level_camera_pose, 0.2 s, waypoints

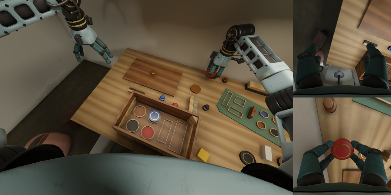R 363 484 440, 0 100 0, -36 0 -93, 38, tips 19 -27 130, 19 28 131, -19 28 131, -19 -27 131. L -232 352 411, 0 100 0, 100 0 -8, 112, tips 19 66 131, 19 -66 131, -19 -66 131, -19 66 131. Base. Camera 1348, 0 87 50, 100 0 0
R591621360500600500464500407038t500500500i500500500m500500500r500500500 L442588353500600500600500492112t500500500i500500500m500500500r500500500 B500500500

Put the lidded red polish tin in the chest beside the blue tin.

R583616352500600500474500403024t499525491i500462482m500462482r500537482
